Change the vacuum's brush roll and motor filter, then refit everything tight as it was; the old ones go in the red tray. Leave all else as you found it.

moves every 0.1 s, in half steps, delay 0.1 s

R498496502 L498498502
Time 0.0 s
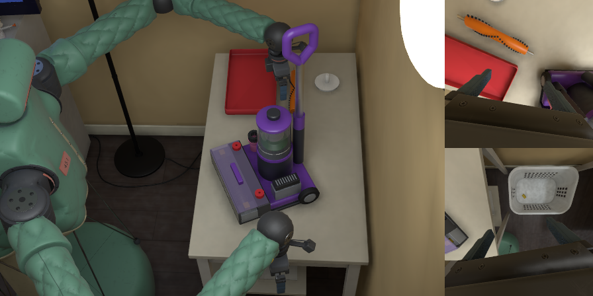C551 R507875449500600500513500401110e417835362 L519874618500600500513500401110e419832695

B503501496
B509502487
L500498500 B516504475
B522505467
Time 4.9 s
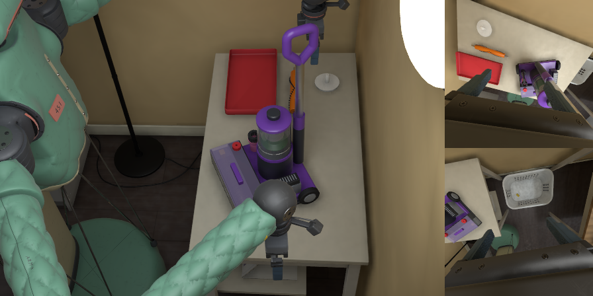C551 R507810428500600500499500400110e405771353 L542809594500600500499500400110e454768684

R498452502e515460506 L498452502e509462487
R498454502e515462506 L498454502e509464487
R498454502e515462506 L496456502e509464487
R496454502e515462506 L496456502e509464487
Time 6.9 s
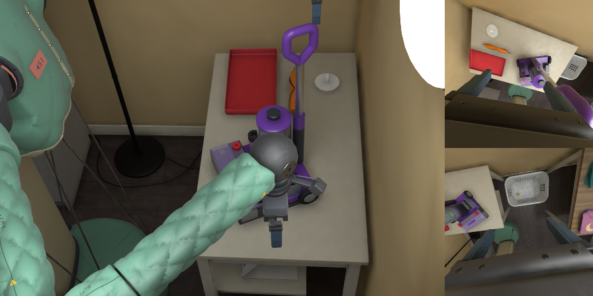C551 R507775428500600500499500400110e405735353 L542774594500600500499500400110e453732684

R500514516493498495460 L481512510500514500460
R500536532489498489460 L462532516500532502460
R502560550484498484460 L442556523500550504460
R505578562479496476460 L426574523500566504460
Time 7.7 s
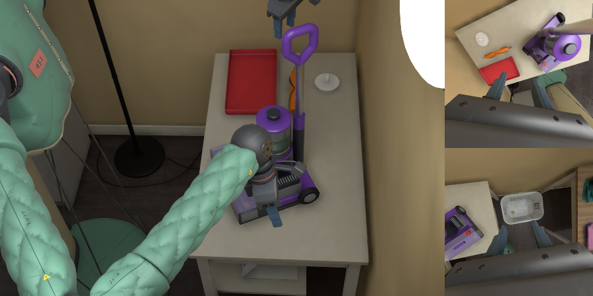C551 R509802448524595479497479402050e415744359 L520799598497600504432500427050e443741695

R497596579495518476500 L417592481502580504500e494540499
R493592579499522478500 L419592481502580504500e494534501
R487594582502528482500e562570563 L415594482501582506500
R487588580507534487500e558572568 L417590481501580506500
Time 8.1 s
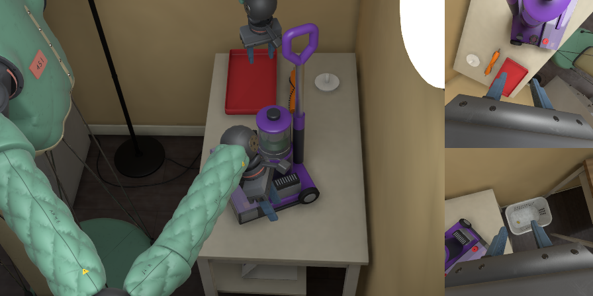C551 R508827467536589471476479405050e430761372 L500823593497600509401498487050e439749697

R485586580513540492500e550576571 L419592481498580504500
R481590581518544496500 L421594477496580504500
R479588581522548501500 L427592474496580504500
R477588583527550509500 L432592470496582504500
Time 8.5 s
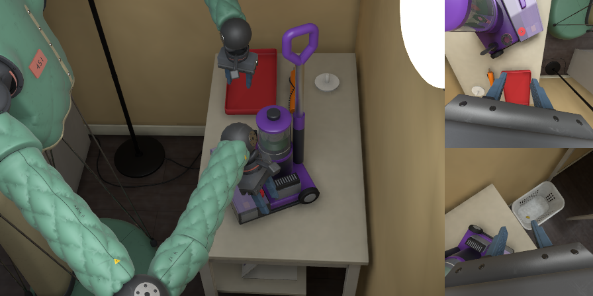C551 R505845483531590471449490414050e436773383 L485841589499600508408496540050e438755697

R477584581532550514500e512582565 L445592460494580503500
R474584586537552520500e503580560 L458594450492578503500
R477572577537548520500e494572549 L482582448490566501500
R480560567532540518500 L498568450492552501500
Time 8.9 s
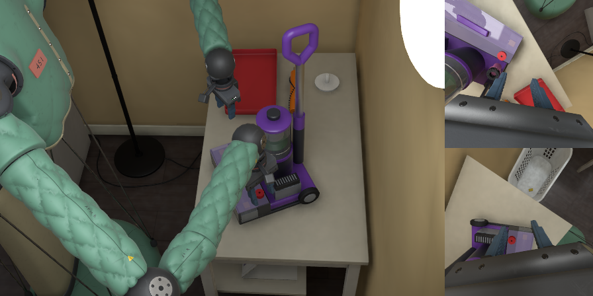C551 R499866504507599489418500443050e437796399 L475865578500600503452498588050e441766690

R487536544521524512500 L506544463494532501500
R491518525513514507500 L505524475496516500500
R495504509506506503500 L501506490498506500500
hold
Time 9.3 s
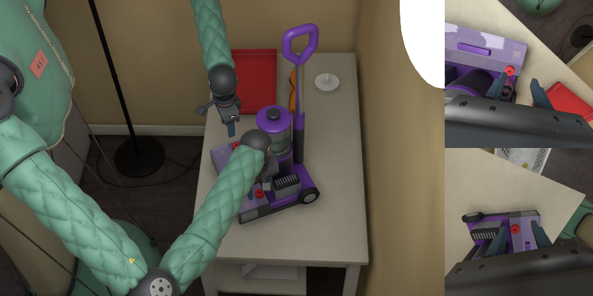C551 R498872511500600500411499454050e435802402 L476872573500600500467500594050e444770686

hold
hold
hold
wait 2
R498496498 L496494498
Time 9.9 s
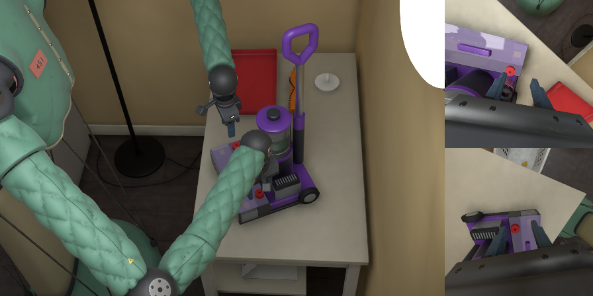C551 R498872511500600500411500454050e435802402 L476872573500600500467500594050e444770686

hold
R498496498
R498496498
hold
R498500502500500500492 L500500498500502500492
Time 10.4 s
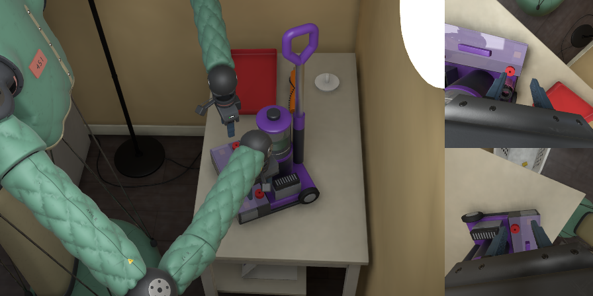C551 R498871510500600500411500454050e435802401 L476871573500600500467500594050e444770686

R497512512 L506510495500512500500
R497526527 L511524491500524500500e521502475
R499540540 L516540484500540498500
R499550546 L522550481500548498500
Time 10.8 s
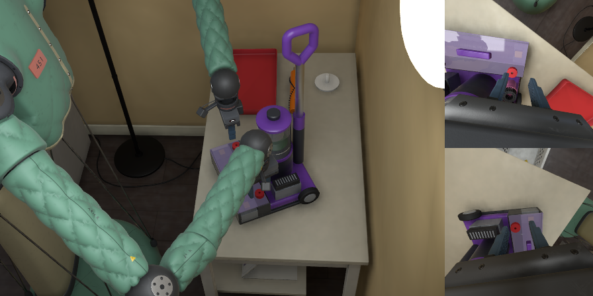C551 R498877516499600500411499454042e436806407 L478877571500600499484500599042e448770682

R498548534 L517550486500538500500
R498542520 L509542491500522500500
R497536508e502512520 L500536496502510500500
R494530503502500498460 L498532496500504498460
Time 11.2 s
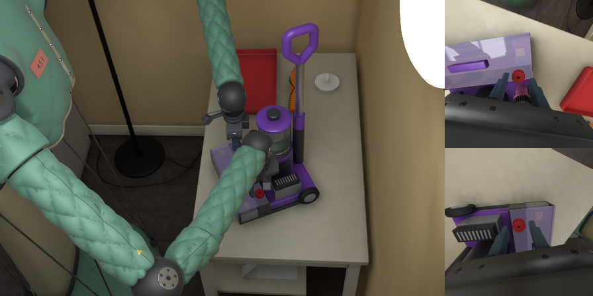C551 R497888522499600500411499454042e437811413 L481888569499600500504500600042e451774676

R500514498500500498460 L498516498500500498460
R500504498500500500464 L498504500500498500460
L500496500500500500470
hold
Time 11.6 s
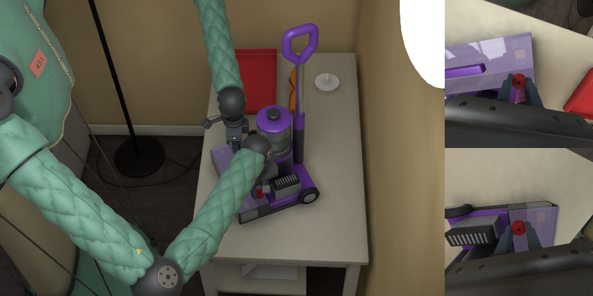C551 R498890522500600500411500454027e436811413 L481890569500600500505500600025e450775675

hold
R498500496500454500500 L500498500500454500500
R498500496500408500500e532464500 L500496500500408500500e480534504
R498500498500390500500 L500496500500390500500
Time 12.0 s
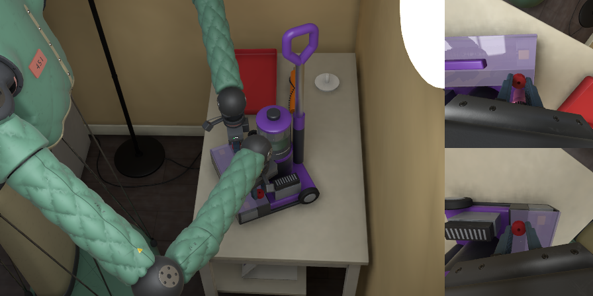C551 R498890521500600500431500427025e439807413 L481890568500600500472500596025e448779677

R496500498500390500500 L500496500500390500500
R496500498498392500500e537458506 L500496500500390500500
R496500498498392500500 L498496500500392500500e476540501
R496500498500390500500 L498496500500392500500
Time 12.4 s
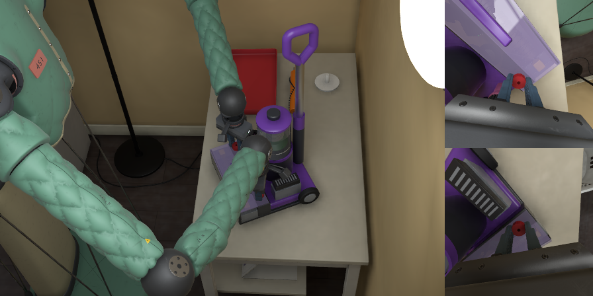C551 R498890521500600500508500400025e446798412 L481890568500600500410500543025e441788679

R496500498498392500500 L498496500500394500500
R496500498498390500500e532462512 L498496500500390500500e475540497
R496500498498392500500 L498496500500392500500
R496500498498390500500e532462516 L498496500500390500500
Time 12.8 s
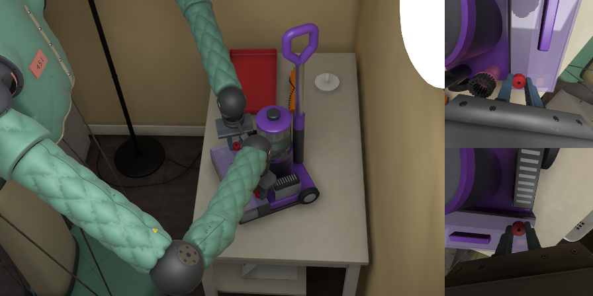C551 R498890521500600500578500437025e452789412 L481890568500600500407500464025e435796679

R496500498498390500500 L498496500500390500500
R496500500498392500500 L498496500500392500500e473540491
R496500498500392500500 L498496500500392500500
R496500498500394500500e526466519 L498496500500394500500
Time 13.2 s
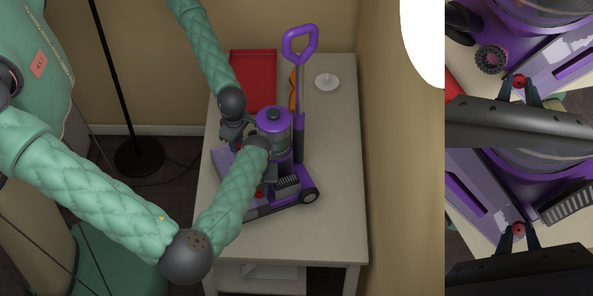C551 R498890521500600500599500516025e457781414 L481890569500600500465500407025e427805679

R496498498500392498500 L498496498500392500500
R496498500500392498500 L498496500500394500500e470542485
R496498500500390498500 L498496498500392500500
R496500500500390498500e525468525 L498496498500390500500e468544482
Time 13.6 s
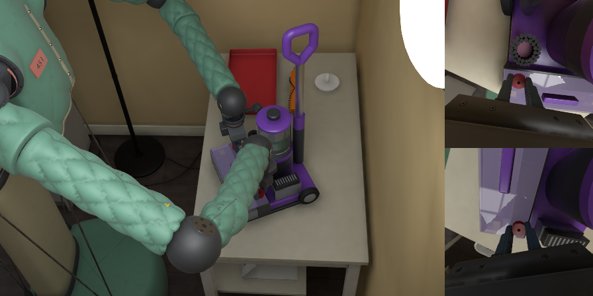C551 R498890521500600500564500577025e461775416 L481890569500600500535500406025e421812677

R496500500500394498500 L498496498500392500500
R496500500500392498500 L498496498500392500500
R496500500500392500500e521472526 L498496498500394500500e467546474
R496498498500390500500 L498496498500390500500
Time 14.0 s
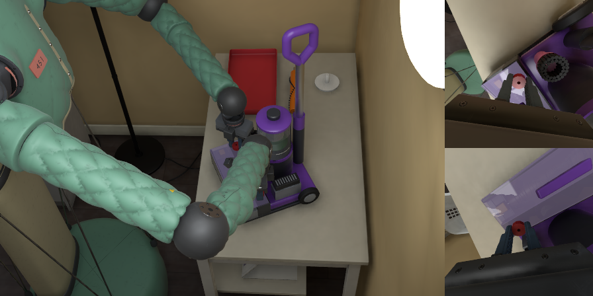C551 R498890521500600500477500597025e467765420 L481890569500600500596500471025e410825673

R496498498500398500500 L498496498500398500500
R496500498500436500500 L498496498500436500500e481528476
R496500498500476500500
hold
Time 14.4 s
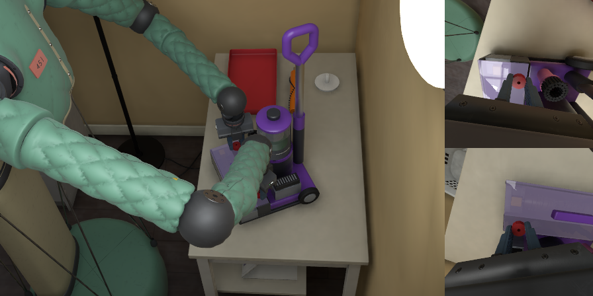C551 R498890521500600500434500575025e469761423 L481890569500600500598500520025e405831669

hold
R498498498500500500500
hold
hold
hold
R498498498500500500500
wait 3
R498498498500500500511 L498498498500500500511
hold
hold
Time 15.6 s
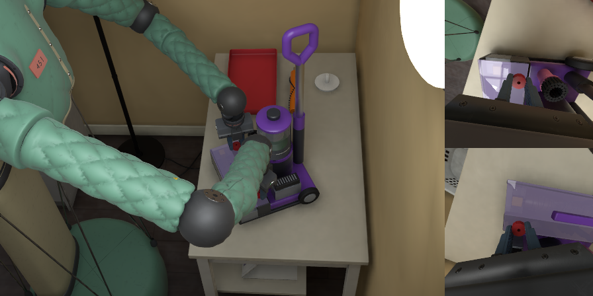C551 R498890521500600500433500574033e469761423 L481890569500600500598500520025e405831669

hold
hold
R498496500500528500500 L498496498500524498500
R498498500500566500500 L500496498500564498500
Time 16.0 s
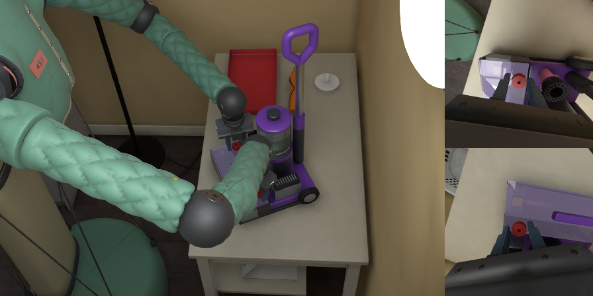C551 R498890521500600500435500576036e469761422 L481890568500600500598500517036e405830670

R496500498500590500500 L500496500500590500500e546458517
R498498498500602498500 L498498498500602500500
R498498498500606498500e485536492 L498498498500604500500
R498498498500608500500 L498496498500606500500
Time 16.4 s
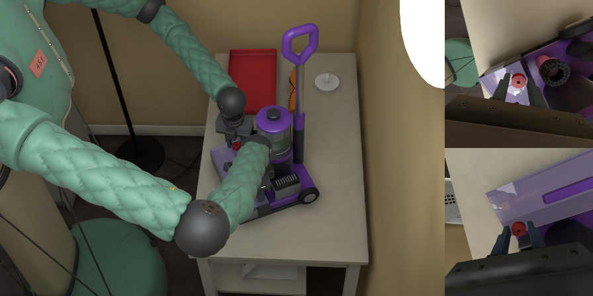C551 R498890521500600500499500600036e465768419 L481890568500600500587499451036e414821675

R498496500500608500500 L500496500500608500500e550452510
R498496500500608500500 L498496500500610500500
R498498498500608500500e481538494 L498496500500608500500
R498500498500610498500 L496498498500610500500
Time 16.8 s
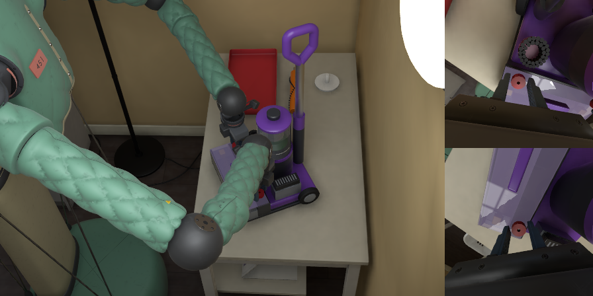C551 R498889522500600500565501576036e461774416 L481890569501600500534500406036e421813678

R498496500500610498500 L498496498500608500500e544458499
R496498500500608500500 L498496498502608500500
R498498498500608500500e482536498 L500496500502608500500
R498498498500608500500 L498498498500608502500
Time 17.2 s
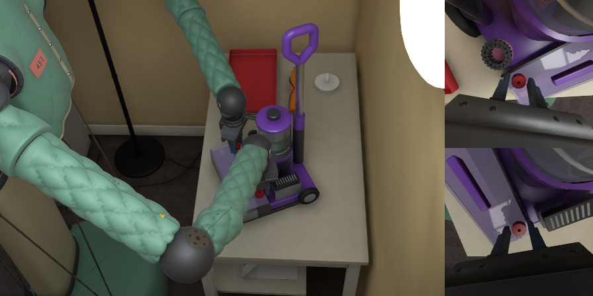C551 R498890522500600500600500503036e456783414 L481890568501600500453500412036e429803679

R500496500500608498500 L498498498500610500500
R498498498500608498500e476544501 L498498498500610500500e537460492
R498498498500608500500 L498496500500606500500
R498498498500610500500e476542505 L500496500500608500500
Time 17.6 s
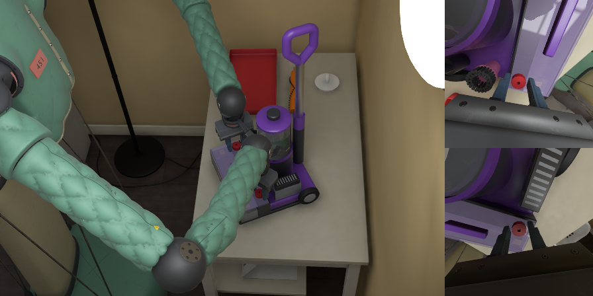C551 R498889521500600500563500422036e449793412 L481890568500600500401500485036e437792679

R496498500500610500500 L498498498500610500500
R498498500500610498500e477542507 L498496498500610500500e539460485
R498498500500606498500 L498496500502606500500
R498496500500610498500 L500496500500610500500
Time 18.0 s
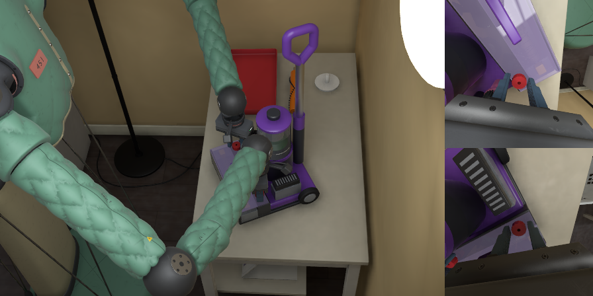C551 R498890521500600500485499401036e443802412 L481890568500600500422500562036e445783678

R498498500502610500500e471544511 L498496498500610500500
R498498498502610500500 L498496498500610500500
R498498498500592500500 L498496498500592500500
R498500498500550498500 L498498500500550500500e518484486
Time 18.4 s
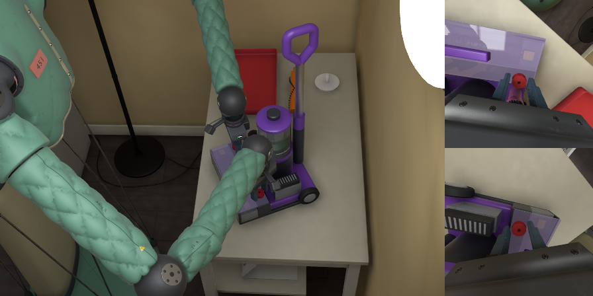C551 R498890521499600500418500443036e436811413 L481890568500600500492500600036e450776676

hold
hold
R498496500500500500464 L498496500500500500464
hold
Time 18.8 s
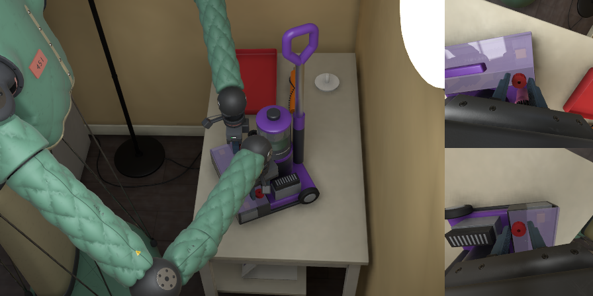C551 R498890521500600500411500454036e436812413 L481890568500600500505500600036e451775675

L498498498
L498498498
hold
hold
R498498498500482500500e515490506 L498498498500482500500
